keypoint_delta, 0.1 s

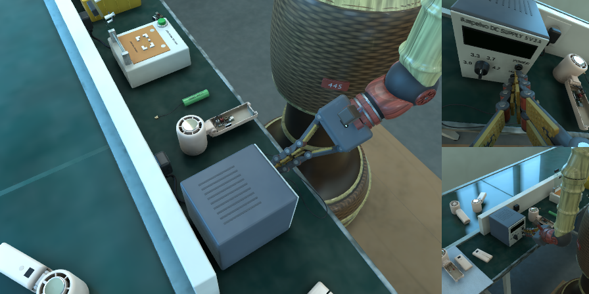R 84 597 360, -80 54 -26, -49 -34 80, 0. Camera 656, -4 82 57, 100 4 0

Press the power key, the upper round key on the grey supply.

R493501496503501497498497504
